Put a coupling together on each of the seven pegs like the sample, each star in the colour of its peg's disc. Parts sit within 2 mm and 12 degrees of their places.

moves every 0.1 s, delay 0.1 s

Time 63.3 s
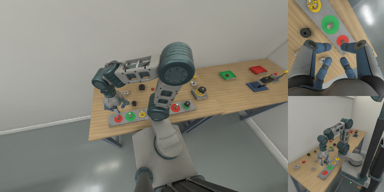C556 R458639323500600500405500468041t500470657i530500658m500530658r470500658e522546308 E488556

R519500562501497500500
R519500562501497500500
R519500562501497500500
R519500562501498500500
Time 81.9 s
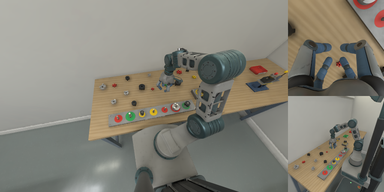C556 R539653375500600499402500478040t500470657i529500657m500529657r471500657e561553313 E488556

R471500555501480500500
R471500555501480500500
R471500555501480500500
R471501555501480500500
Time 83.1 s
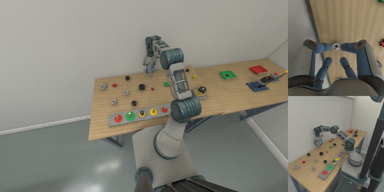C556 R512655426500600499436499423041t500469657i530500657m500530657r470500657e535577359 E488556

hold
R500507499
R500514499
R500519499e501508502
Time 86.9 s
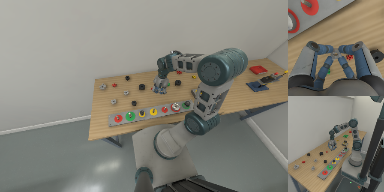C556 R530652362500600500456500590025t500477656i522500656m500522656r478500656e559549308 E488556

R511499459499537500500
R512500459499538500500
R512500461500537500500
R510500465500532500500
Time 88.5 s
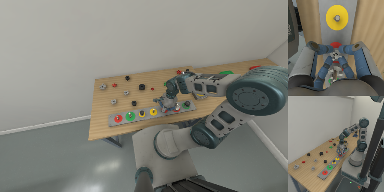C556 R539660331500600499552501586025t500477656i522500656m500522656r478500656e568547285 E488556

R500508500
R500507499
R500507500
R500505500
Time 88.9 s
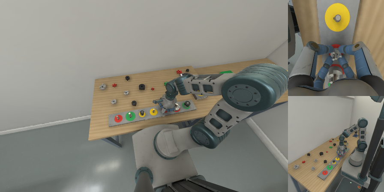C556 R539663331499600500552501586025t500477656i522500656m500522656r478500656e567547288 E488556

hold
hold
Rt500502499i495500498m500496498r505500498
R500500500500500499500t500501500i499500500m500499500r499500500
Rt500498500i502500500m500502500r498500500
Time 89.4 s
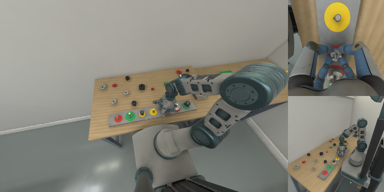C556 R539664331499600500552500586026t500477656i522500656m500522656r478500656e566547289 E488556

Rt500496500i504500500m500504500r496500500
R500499500
R500497500m500502500r498500500
R499490501i502500500m500502500r498500500
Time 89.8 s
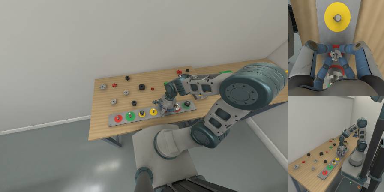C556 R539664331500600500552500586032t500474656i525500656m500525656r474500656e566547289 E488556

R496482503500499500500t500493501i508500501m500508501r492500501
R487471507500497500500t500492501i508500501m500509501r492500501
R477464512500496500500i507500501r493500501
R464471518500494500500
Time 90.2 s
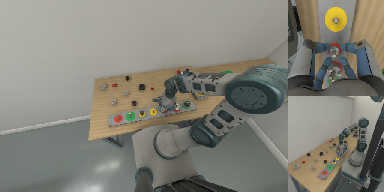C556 R536657332500600500550500587045t500467657i532500657m500531657r468500657e568547286 E488556

R453484524500491500500m500502500
R445494529499490500500e467507538
R442499530500490500500i501500500
R442501529500490500500
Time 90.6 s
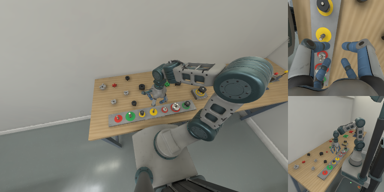C556 R518648341500600500540500592051t500465657i535500657m500535657r465500657e561548296 E488556

R441501531500489501500
R441500531501489501500
R442500529501489501500
R442500529501490501500
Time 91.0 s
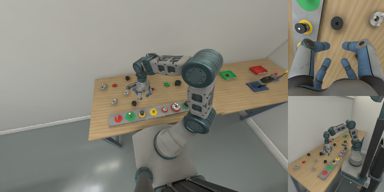C556 R493648354501600499525501597051t500465657i535500657m500535657r465500657e543553313 E488556

R443502530501490500500
R450507526501491500500
R459513521501492501500
R472515515501495501500
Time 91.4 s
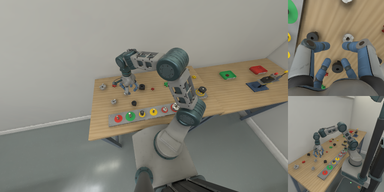C556 R469649366501600499511501599051t500465657i536500657m500535657r465500657e524561327 E488556

R483514509501497501500e486514509
R493508504
hold
hold
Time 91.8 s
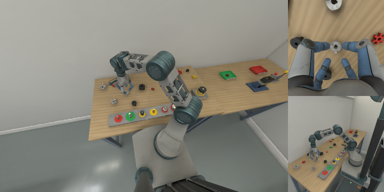C556 R461655371500600500505500600051t500465657i536500657m500535657r465500657e516567332 E488556

R500500500500500500500
hold
R500501500
R501507500
R501514500
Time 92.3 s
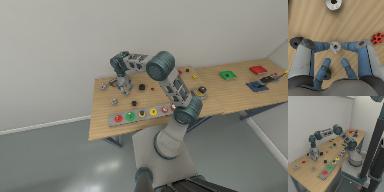C556 R461655371500600500505500600051t500465657i536500657m500535657r465500657e516567332 E488556

R500518500
R500519500
R500517500
R501514500t500504500i495500500m500496500r505500500
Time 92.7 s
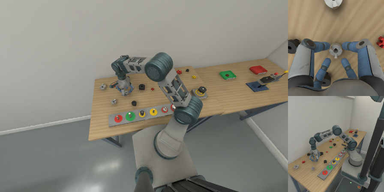C556 R461663371500600500505500600051t500465657i536500657m500535657r465500657e515569333 E488556

R501510499
R500507500t500504500i495500500m500496500r505500500
Rt500504500i495500500m500496500r504500500
Rm500496500
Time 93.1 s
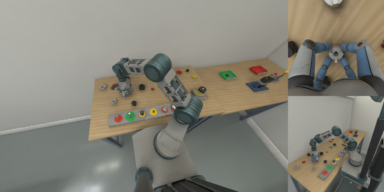C556 R461667371500600500505500600043t500469657i531500657m500531657r470500657e514570333 E488556

Rt500503499i496500498m500496499r505500498
Rt500506498i490500496m500490497r511500496
Rt500510496i484500493m500485494r517500493
Rt500511496i483500493m500484493r517500493
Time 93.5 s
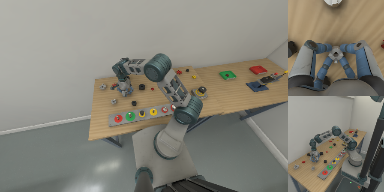C556 R461667371500600500505500600035t500473657i527500657m500527656r474500657e514570333 E488556

Rt500510496m500486494
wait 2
R500496500
R501492499
R504486496500498500500
R510480492500495500500
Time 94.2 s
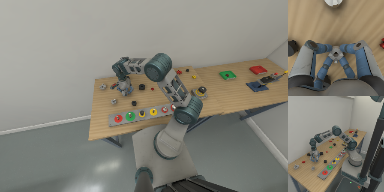C556 R461665371500600500505500600034t500473656i527500656m500526656r474500657e514570333 E488556

R518470486500490500500
R527464478499485500500
R536472471499481500500
R543485466500478499500
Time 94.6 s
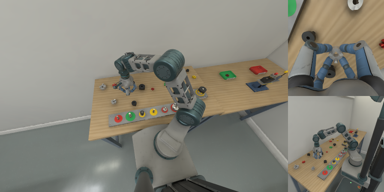C556 R470652363499600500488500599034t500473656i527500656m500526656r474500657e523562326 E488556

R546494464500476499500
R546498464499475499500
R546500464499475499500
R546500463499475500500e538489465
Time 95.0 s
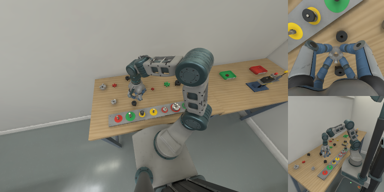C556 R489650348500600500454500589034t500473656i527500656m500526656r474500657e540553313 E488556

R546500463499476500500
R545500464499477499500
R539500470499479499500
R532501475499482499500
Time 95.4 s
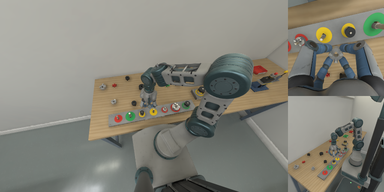C556 R508650333500600500426500568034t500473656i527500656m500526656r474500657e557548298 E488556

R523504482500488499500
R513507489500493499500
R506505495
R502501499499499500500
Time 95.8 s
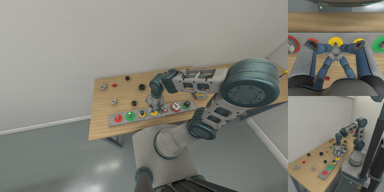C556 R517652326500600500416500555034t500473656i527500656m500526656r474500657e565546290 E488556

hold
hold
R499509500
R499517500i484499493m501486493r516499493
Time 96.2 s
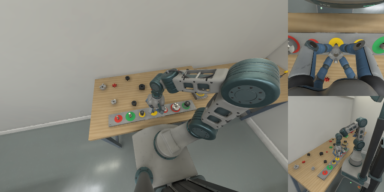C556 R517652326500600500416500554034t500473656i527500656m500526656r474500657e565546290 E488556

R500519501
R500516501
R500512500
R500508499
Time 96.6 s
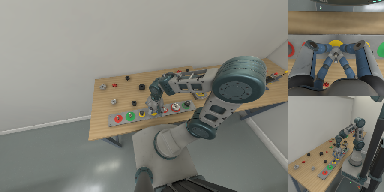C556 R517660327500600500416500554034t500473656i527500656m500526656r474500657e561547294 E488556

R500506499
R500506500
R500507500
R500507500
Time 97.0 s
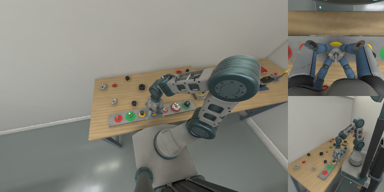C556 R517663326500600500416500554034t500473657i527500656m500526656r474500657e559548295 E488556

R500505500
Ri484499493m501486494r516499493
Ri484499493m501486494r516499493
Ri484499493m501486494r516499493
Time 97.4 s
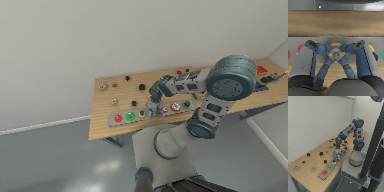C556 R517664326500600500416500554034t500473657i527500656m500526656r474500657e558548296 E488556

Rt500507497i488499495m501490496r512499495
Rt500502499i496500499m500496499r504500499
R500499500t500499500i501500500m500501500r499500500
Rt500497500i503500500m500503500r497500500
Rt500495500i505500500m500505500r495500500
R500499500
